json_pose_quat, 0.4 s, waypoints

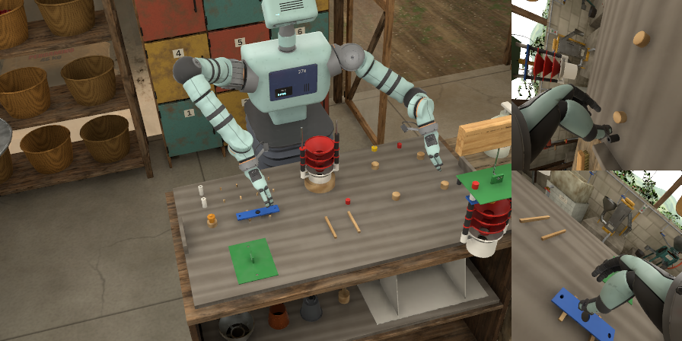R 512 -225 101, -1 20 -98, 100 4 0, 46, tips 13 10 105, 20 69 105, 5 69 106. L 539 376 105, 10 40 -91, -95 30 3, 18, tips 12 -18 104, 13 -60 106, 5 -37 62. Base. Camera 1873 -493 1306, -78 14 -62, 24 97 -8
{"right": {"position": [0.512, -0.225, 0.101], "rotation": [0.071, -0.690, -0.717, -0.068], "gripper": 0.046, "thumb": [0.013, 0.010, 0.105], "index": [0.020, 0.069, 0.105], "middle": [0.005, 0.069, 0.106]}, "left": {"position": [0.539, 0.376, 0.105], "rotation": [0.161, -0.575, 0.791, 0.133], "gripper": 0.018, "thumb": [0.012, -0.018, 0.104], "index": [0.013, -0.060, 0.106], "middle": [0.005, -0.037, 0.062]}, "base": [0.000, 0.000, 0.000]}

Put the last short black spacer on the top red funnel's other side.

{"right": {"position": [0.497, -0.256, 0.072], "rotation": [-0.001, -0.708, -0.706, -0.002], "thumb": [0.013, 0.011, 0.105], "index": [0.020, 0.069, 0.106], "middle": [0.005, 0.068, 0.106]}, "left": {"position": [0.559, 0.424, 0.066], "rotation": [0.247, -0.577, 0.756, 0.187], "thumb": [0.013, -0.018, 0.104], "index": [0.013, -0.060, 0.105]}}
